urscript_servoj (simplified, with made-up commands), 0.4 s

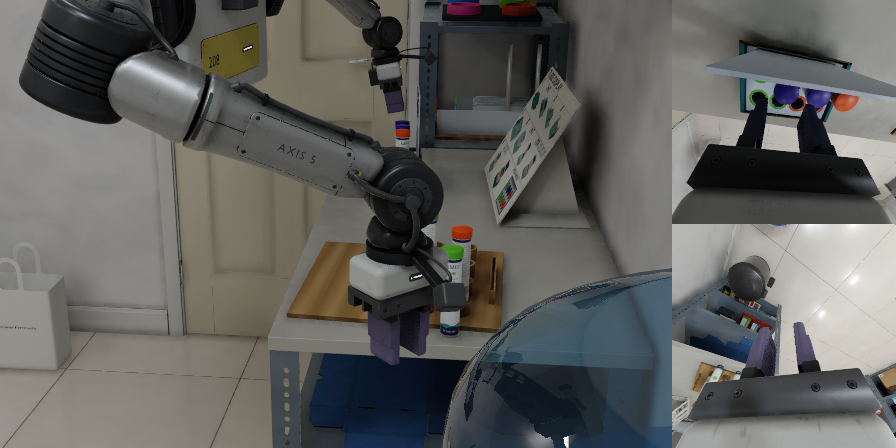R joints 96 68 -120 98 89 -65 66, 480 -450 1072, 1 0 -100, -58 -81 0, 26. L joints 63 113 -109 82 120 -41 -31, 141 779 1049, 19 2 -98, 26 -97 3, 39. Torso joints 522. Base. Camera 706 -1318 1528, -30 89 -34, 95 32 0
right: servoj([1.6791, 1.1815, -2.1025, 1.7116, 1.5485, -1.1327, 1.1452])
right: rq_move(186)
left: servoj([1.1079, 1.9637, -1.9029, 1.4334, 2.0945, -0.7084, -0.5486])
left: rq_move(149)
set_torso([0.522])
set_base([0.000, 0.000, 0.0000])

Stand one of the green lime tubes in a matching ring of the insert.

left: servoj([1.0037, 2.0877, -1.6671, 1.6346, 1.9828, -0.8086, -0.4174])
left: rq_move(92)
